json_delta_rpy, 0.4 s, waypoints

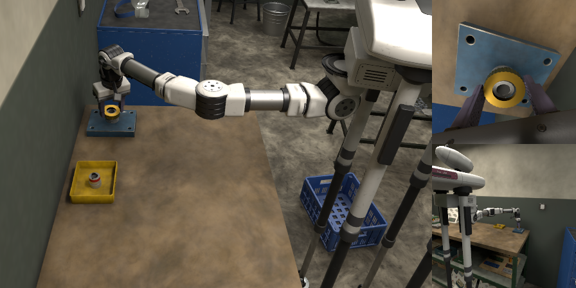R 944 -56 70, 12 -13 -99, 72 70 0, 58. Base. Camera 454 1111 930, 8 -78 -62, -98 -17 8

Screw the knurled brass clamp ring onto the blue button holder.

{"arm": {"position": {"x": 3.3, "y": -4.1, "z": -3.2}, "rotation": {"roll": -0.6, "pitch": -0.2, "yaw": 0.0}, "grip": 0.43}, "base": {"forward": 0.0, "left": -0.1, "turn_left": 0.0}}
